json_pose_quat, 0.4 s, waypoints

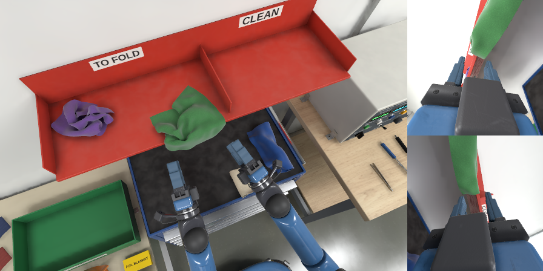R 645 -30 294, 91 26 32, -33 -3 94, 46. L 652 165 301, 93 -6 37, 36 -12 -93, 46. Base. Camera 390 156 991, 42 -14 -90, -37 -93 -2
{"right": {"position": [0.645, -0.030, 0.294], "rotation": [0.508, 0.335, 0.475, 0.635], "gripper": 0.046}, "left": {"position": [0.652, 0.165, 0.301], "rotation": [0.537, -0.404, 0.392, -0.628], "gripper": 0.046}, "base": [0.000, 0.000, 0.000]}

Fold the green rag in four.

{"right": {"position": [0.661, -0.027, 0.269], "rotation": [0.544, 0.220, 0.311, 0.747]}, "left": {"position": [0.656, 0.176, 0.285], "rotation": [0.541, -0.230, 0.300, -0.751]}}
